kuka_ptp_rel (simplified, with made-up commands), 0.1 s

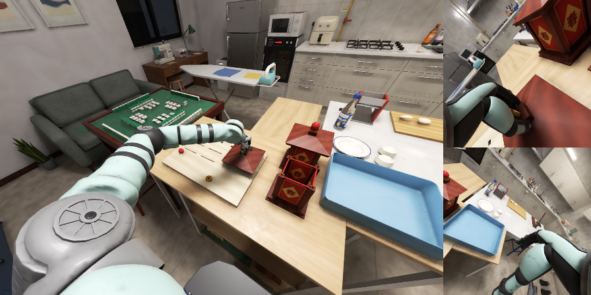R joints 93 103 -48 131 -129 120 -146, 379 -322 427, -1 0 -100, 92 -40 -1, 81, tips 13 -10 103, 18 89 104, 3 90 105. L joints 62 57 -63 88 65 -64 71, 605 256 95, 0 0 -100, -100 0 0, 26, tips 13 -18 105, 17 -57 105, 3 -57 105. Torso joints 258. Base. Head 33 38. Camera 124 47 610, 59 43 -69, 54 -84 -6

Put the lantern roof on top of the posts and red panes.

L: PTP_REL {A1 1.82, A2 1.00, A3 0.64, A4 1.66, A5 2.68, A6 -2.83, A7 0.83}
L: GRIP(11.8)
